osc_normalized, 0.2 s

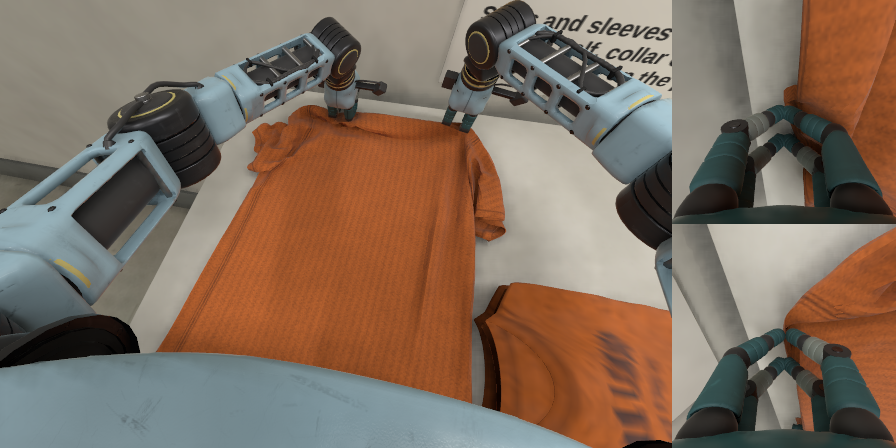R 675 -134 854, 33 -5 -94, -92 20 -34, 0, tips 19 -6 133, 19 9 132, -19 5 133, -19 -5 133. L 707 111 816, 45 -3 -89, -89 5 -46, 0, tips 18 5 130, 19 -5 131, -19 -5 132, -19 5 131. Base. Head 12 60. Camera 119 13 1309, 48 10 -87, 20 -98 0

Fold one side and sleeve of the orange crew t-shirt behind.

[0.027, -0.012, -0.025, 0.001, -0.031, -0.025, 0.99, 0.000, 0.000, 0.000, 0.000, 0.000, 0.000, 0.000, 0.000, 0.000, 0.000, 0.000, 0.000, 0.000, 0.000, 0.000, 0.000, 0.000, 0.000, 1.00, 0.000, 0.000, 0.000, 0.000, 0.000, 0.000, 0.000, 0.000, 0.000, 0.000, 0.000, 0.000, 0.000, 0.000, 0.000, 0.000, 0.000]
